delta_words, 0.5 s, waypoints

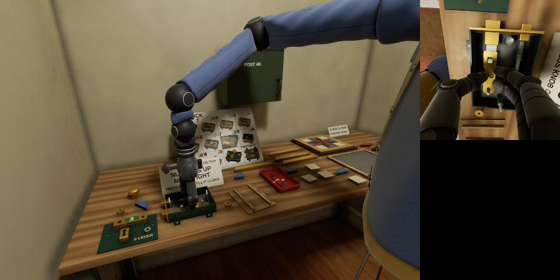R -88 448 617, 2 100 -5, -28 5 96, 9, tips 0 -16 175, 15 16 178, -15 16 177. Base. Camera 484, -2 34 94, 100 5 0

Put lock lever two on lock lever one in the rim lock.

R up 13 tipaway 0 open 7t500496502i500504501m500503501 B500499500
